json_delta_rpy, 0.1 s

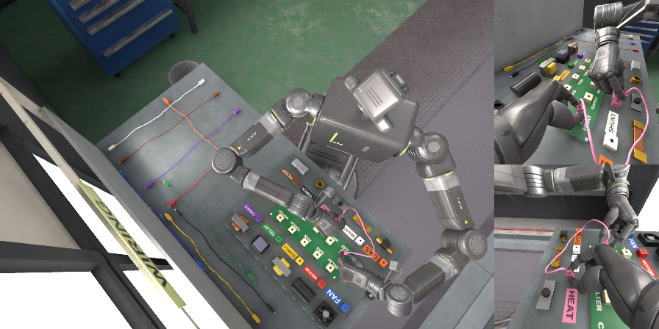R 344 62 56, -46 37 -80, 60 80 3, 1, tips 17 33 125, 27 54 126, 7 45 62, -10 43 56, -22 42 51. L 456 117 66, -57 -21 -79, -33 95 -1, 1, tips 17 -35 124, 16 -58 126, 7 -45 63, -10 -43 56, -22 -42 51. Base. Camera 629 -180 1169, -31 -14 -94, -38 93 -1

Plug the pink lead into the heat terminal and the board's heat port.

{"right": {"position": {"x": -0.2, "y": -0.1, "z": 0.3}, "rotation": {"roll": -0.1, "pitch": -0.3, "yaw": 0.0}, "grip": 0.02, "thumb": {"thumb_x": -1.0, "thumb_y": -2.8, "thumb_z": 0.5}, "index": {"index_x": 1.2, "index_y": 3.0, "index_z": 0.4}}, "left": {"rotation": {"roll": 0.1, "pitch": -0.2, "yaw": -0.2}, "thumb": {"thumb_x": -0.1, "thumb_y": 2.9, "thumb_z": 0.6}, "index": {"index_x": -0.5, "index_y": -2.6, "index_z": 0.6}}}
